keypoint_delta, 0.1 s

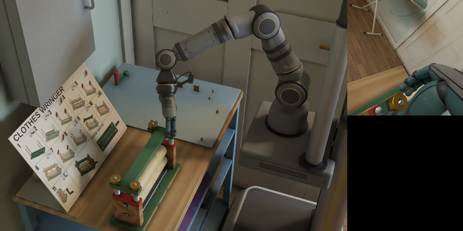R -17 1061 1174, 0 100 0, 0 0 -100, 37, tips 13 14 105, 18 64 106, 4 65 105. Base. Camera 1249, -1 65 76, 100 1 0

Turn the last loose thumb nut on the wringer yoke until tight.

R500501502460499491540499511t500499500i500500500m500500500 B500500500
